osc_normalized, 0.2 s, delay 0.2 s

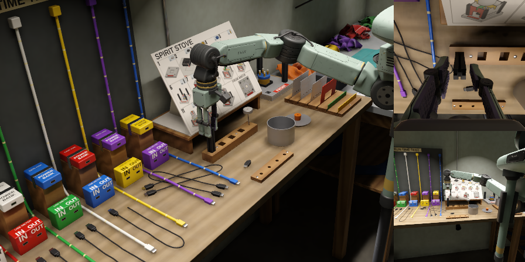R 544 516 978, 1 0 -100, 18 -98 0, 35. Base. Camera -483 1326 1703, 70 -52 -49, -63 -78 -8

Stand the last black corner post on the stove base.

[0.000, 0.000, 0.000, 0.000, 0.000, 0.000, 0.82, 0.000, 0.000, 0.000]
